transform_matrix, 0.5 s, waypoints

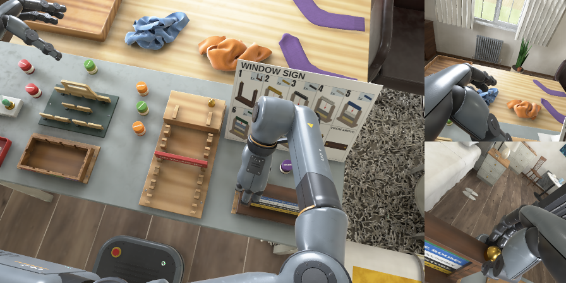R 397 -408 1078, 0 -1 -100, -99 12 0, 35, tips 17 21 124, 26 73 124, 6 72 124, -13 40 67. L 576 79 1317, 24 -70 -67, -94 -35 3, 96, tips 17 13 122, 29 -106 123, 6 -107 125, -18 -107 121. Base. Camera 197 -344 1858, 35 8 -93, 21 -98 0
right matrix: -0.121 -0.993 0.000 0.397 -0.993 0.121 -0.006 -0.408 0.006 -0.001 -1.000 1.078; gripper: 0.035; thumb: 0.017 0.021 0.124; index: 0.026 0.073 0.124; middle: 0.006 0.072 0.124; ring: -0.013 0.040 0.067
left matrix: 0.253 -0.937 0.240 0.576 -0.622 -0.347 -0.702 0.079 0.741 0.029 -0.670 1.317; gripper: 0.096; thumb: 0.017 0.013 0.122; index: 0.029 -0.106 0.123; middle: 0.006 -0.107 0.125; ring: -0.018 -0.107 0.121
base: 0.000 0.000 0.000

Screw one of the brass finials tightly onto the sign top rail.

right matrix: 0.817 -0.577 0.004 0.400 -0.577 -0.817 -0.010 -0.406 0.009 0.006 -1.000 1.079
left matrix: 0.253 -0.937 0.240 0.576 -0.621 -0.347 -0.702 0.080 0.742 0.029 -0.670 1.317
